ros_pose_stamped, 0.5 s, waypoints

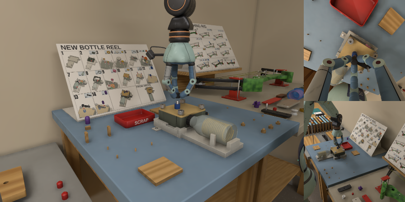R 390 200 111, 0 0 -100, 3 -100 0, 14, tips 0 -16 146, 14 8 146, -12 6 146. Base. Camera -22 610 243, 77 -58 -26, -60 -80 -1
pose: {position: {x: 0.3904, y: 0.2005, z: 0.1110}, orientation: {x: -1.000, y: -0.015, z: -0.001, w: 0.002}}
gripper: {position: 0.0139}
thumb: {thumb_x: 0.0000, thumb_y: -0.0157, thumb_z: 0.1462}
index: {index_x: 0.0136, index_y: 0.0078, index_z: 0.1464}
middle: {middle_x: -0.0120, middle_y: 0.0063, middle_z: 0.1463}
base: {forward: 0.0000, left: 0.0000, turn_left: 0.000}

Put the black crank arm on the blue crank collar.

pose: {position: {x: 0.3907, y: 0.1999, z: 0.0966}, orientation: {x: -1.000, y: -0.015, z: -0.012, w: 0.018}}
gripper: {position: 0.0006}
thumb: {thumb_x: 0.0000, thumb_y: -0.0086, thumb_z: 0.1427}
index: {index_x: 0.0045, index_y: 0.0011, index_z: 0.1414}
middle: {middle_x: -0.0031, middle_y: 0.0017, middle_z: 0.1416}
